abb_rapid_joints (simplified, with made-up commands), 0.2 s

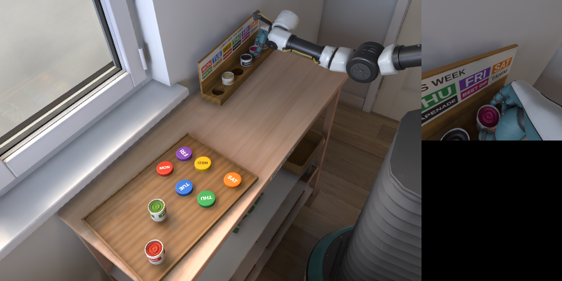R joints 56 9 41 -19 -56 75, 733 -382 55, 41 18 -89, 41 -91 1, 31, tips 14 15 124, 15 77 126, 6 45 63, -10 43 56, -22 42 51. Torso joints 336. Base. Camera 238 737 848, 38 -56 -74, -87 -49 -8
MoveAbsJ [55.6,8.7,41.5,-18.8,-55.9,74.8], v10, fine, tool0;
g_MoveTo 30.8;
Set_thumb [14.0,15.1,124.0];
Set_index [15.0,77.1,125.8];
Set_middle [6.4,44.8,63.3];
Set_ring [-10.2,42.6,56.1];
Set_little [-21.9,41.6,50.7];
Set_torso [336.1];
Set_base [0.0,0.0,0.0];

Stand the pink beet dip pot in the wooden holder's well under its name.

MoveAbsJ [55.3,8.8,45.2,-17.9,-59.1,73.5], v80, fine, tool0;
g_MoveTo 43.3;
Set_thumb [15.0,7.1,124.0];
Set_index [15.0,86.1,124.8];
Set_middle [6.4,42.8,70.3];
Set_ring [-10.2,40.6,62.0];
Set_little [-21.9,40.6,54.7];
Set_base [-0.1,0.2,0.0];
